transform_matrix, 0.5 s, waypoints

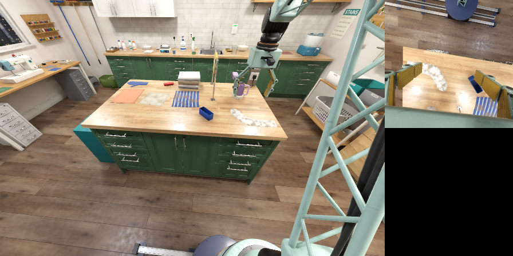R 779 -62 307, 0 0 -100, -3 100 0, 166. Base. Camera 62 217 683, 73 7 -68, 9 -100 0
matrix: -1.000 -0.029 0.000 0.779 -0.029 1.000 0.002 -0.062 0.000 0.002 -1.000 0.307; gripper: 0.166
base: 0.000 0.000 0.000

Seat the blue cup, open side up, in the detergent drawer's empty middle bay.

matrix: -0.942 -0.335 0.003 0.829 -0.335 0.942 -0.003 0.016 -0.002 -0.004 -1.000 0.305; gripper: 0.122
